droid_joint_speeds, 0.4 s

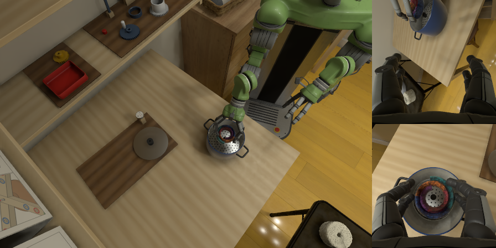R joints 6 -25 93 74 45 -127 135, 555 -245 148, 64 -6 -76, -9 -100 0, 62, tips 18 -46 147, 18 33 146, -18 50 146, -18 -53 146. L joints -31 -38 91 107 119 153 136, 392 -3 198, 58 -41 -70, -75 6 -66, 126, tips 18 74 147, 18 -74 147, -18 -74 147, -18 74 147. Torso joints 439. Base. Camera 947 -267 1079, -38 -16 -91, -31 95 -4

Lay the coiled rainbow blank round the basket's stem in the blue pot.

[0.00, -0.18, -0.34, 0.26, -0.24, 0.41, -0.24, 0.50, 0.000, 0.000, 0.000, 0.000, 0.000, 0.000, 0.000, 0.000, 0.000, 0.000, 0.000, 0.000, 0.00, 0.00, 0.00, 0.00, 0.00, 0.00, 0.00, 0.00, 0.000, 0.000, 0.000, 0.000, 0.000, 0.000, 0.000, 0.000, 0.000, 0.000, 0.000, 0.000, 0.000, 0.000, 0.000, 0.000]
